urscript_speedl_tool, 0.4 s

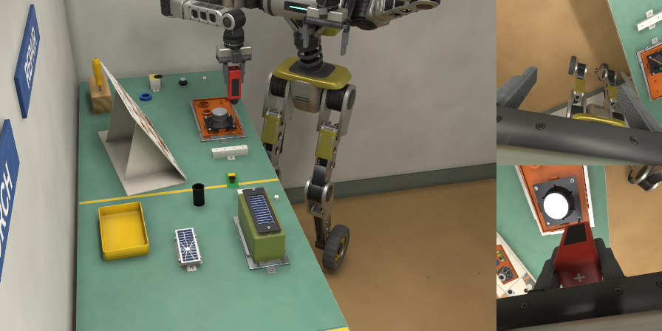R -41 881 1889, 0 100 0, 97 0 26, 42. L 235 705 1745, 0 100 0, -88 0 47, 110. Base. Camera 1090, 0 54 84, 100 -1 0

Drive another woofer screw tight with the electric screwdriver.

speedl(in_tool([-0.001, -0.001, 0.020, 0.00, 0.00, 0.00]), a=5) # right
rq_move(181) # right
speedl(in_tool([0.000, 0.000, 0.000, 0.00, 0.00, 0.00]), a=5) # left
rq_move(0) # left
set_base([0.000, 0.000, 0.000])
